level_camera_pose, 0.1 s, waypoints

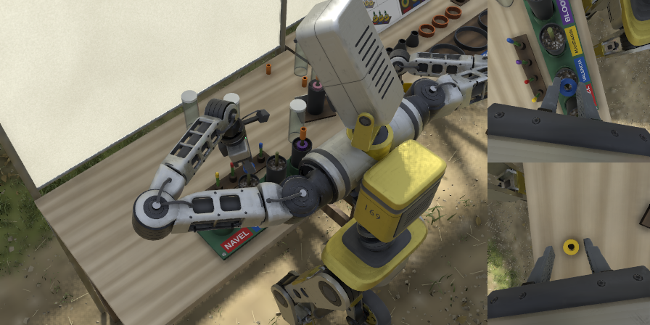R 380 1214 1123, -19 95 -23, -77 0 64, 50. L -12 1062 845, 29 96 5, 18 0 -98, 27. Base. Camera 1261, -2 78 62, 100 3 0
R595804531481595477423500564050 L497766461529596505518500402027 B500500500

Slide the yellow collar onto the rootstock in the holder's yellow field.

R595805531481595477423500564050 L497766462529595506518500402024
